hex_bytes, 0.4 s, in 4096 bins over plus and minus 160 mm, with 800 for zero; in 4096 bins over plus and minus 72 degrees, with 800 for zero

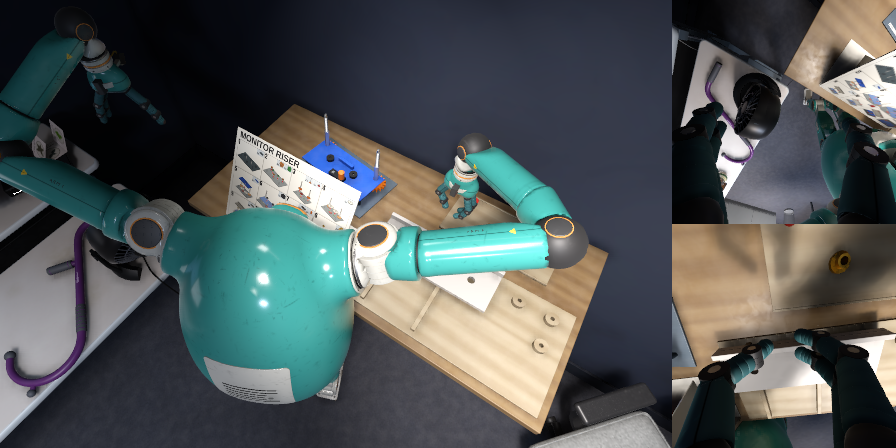R 300 896 617, 1 100 -1, 77 -1 -64, 23, tips 0 -21 146, 12 19 146, -12 20 147. L -535 660 749, 1 100 -1, 99 -1 -14, 126, tips 0 75 145, 12 -74 147, -12 -74 147. Base. Camera 1876, -2 84 54, 100 3 0

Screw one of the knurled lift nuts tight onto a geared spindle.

9F4BBD9F77F480A645D17800800800800800800800800800800800800800800800000800800800800800800800800800800800800
